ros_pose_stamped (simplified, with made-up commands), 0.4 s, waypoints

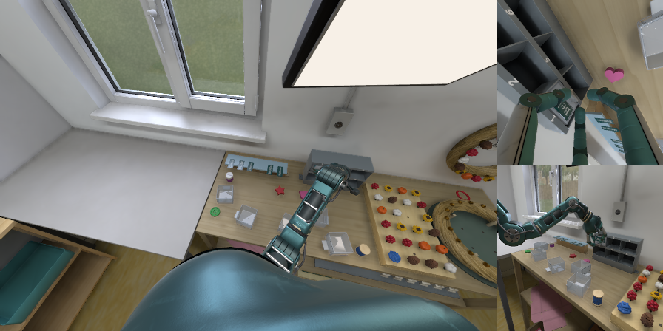R 398 -468 144, 47 -20 -86, 8 98 -19, 30, tips 0 -25 152, 19 11 152, -20 11 152. Base. Camera 101 -24 765, 59 -21 -78, -33 -94 0
pose: {position: {x: 0.3976, y: -0.4677, z: 0.1440}, orientation: {x: 0.013, y: 0.964, z: -0.103, w: 0.243}}
gripper: {position: 0.0298}
thumb: {thumb_x: 0.0000, thumb_y: -0.0251, thumb_z: 0.1522}
index: {index_x: 0.0186, index_y: 0.0108, index_z: 0.1524}
middle: {middle_x: -0.0198, middle_y: 0.0115, middle_z: 0.1522}
base: {forward: 0.0000, left: 0.0000, turn_left: 0.000}

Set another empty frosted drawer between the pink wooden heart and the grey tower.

pose: {position: {x: 0.3469, y: -0.4563, z: 0.1222}, orientation: {x: 0.027, y: 0.974, z: 0.114, w: 0.192}}
gripper: {position: 0.0285}
thumb: {thumb_x: 0.0000, thumb_y: -0.0227, thumb_z: 0.1522}
index: {index_x: 0.0192, index_y: 0.0110, index_z: 0.1524}
middle: {middle_x: -0.0200, middle_y: 0.0116, middle_z: 0.1522}
base: {forward: -0.0002, left: 0.0000, turn_left: 0.000}
